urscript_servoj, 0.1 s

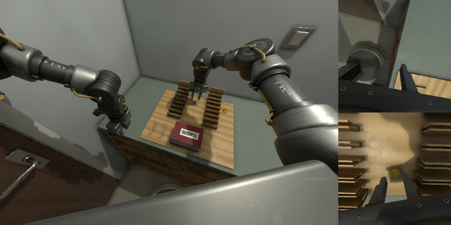R joints 96 19 -127 57 -63 23 -33, 656 -299 62, 0 0 -100, 26 96 0, 35. L joints 111 13 -124 120 -63 1 -109, 451 160 110, 7 12 -99, 87 -50 0, 26. Torso joints 802. Base. Camera 125 -15 612, 62 -11 -78, -18 -98 0
servoj([1.6797, 0.3336, -2.2174, 1.0009, -1.0935, 0.4057, -0.5728]) # right
rq_move(173) # right
servoj([1.9301, 0.2318, -2.1634, 2.0860, -1.0989, 0.0257, -1.8971]) # left
rq_move(195) # left
set_torso([0.802])
set_base([0.000, 0.000, 0.0000])

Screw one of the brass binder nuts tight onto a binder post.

servoj([1.6740, 0.3319, -2.2197, 0.9926, -1.0895, 0.4074, -0.5759]) # right
servoj([1.9301, 0.2301, -2.1630, 2.0850, -1.0991, 0.0263, -1.8960]) # left
set_base([0.000, 0.000, 0.0002])
